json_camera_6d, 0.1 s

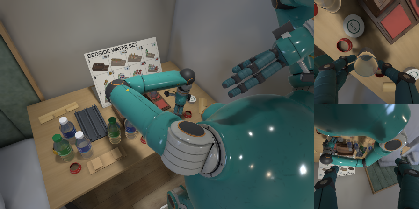R 186 -66 416, -69 41 60, -44 42 -80, 126, tips 0 -75 146, 12 74 147, -12 74 147. L 107 37 922, -8 66 75, 21 -72 66, 48, tips 0 33 146, 12 -32 147, -12 -32 146. Base. Camera 775, 9 -66 -75
{"right": {"position": [0.186, -0.066, 0.416], "rotation": [0.578, 0.809, 0.108, -0.437, 0.419, -0.796], "gripper": 0.126, "thumb": [0.000, -0.075, 0.146], "index": [0.012, 0.074, 0.147], "middle": [-0.012, 0.074, 0.147]}, "left": {"position": [0.107, 0.037, 0.922], "rotation": [-0.973, -0.214, 0.081, 0.214, -0.721, 0.660], "gripper": 0.048, "thumb": [0.000, 0.033, 0.146], "index": [0.012, -0.032, 0.147], "middle": [-0.012, -0.032, 0.146]}, "base": [0.000, 0.000, 0.000]}

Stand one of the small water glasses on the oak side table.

{"right": {"position": [0.186, -0.066, 0.415], "rotation": [0.578, 0.809, 0.108, -0.437, 0.419, -0.796], "gripper": 0.126, "thumb": [0.000, -0.075, 0.146], "index": [0.012, 0.074, 0.147], "middle": [-0.012, 0.074, 0.147]}, "left": {"position": [0.108, 0.017, 0.900], "rotation": [-0.973, -0.215, 0.081, 0.214, -0.721, 0.659], "gripper": 0.055, "thumb": [0.000, 0.037, 0.146], "index": [0.012, -0.036, 0.147], "middle": [-0.012, -0.036, 0.146]}, "base": [0.000, 0.000, 0.000]}
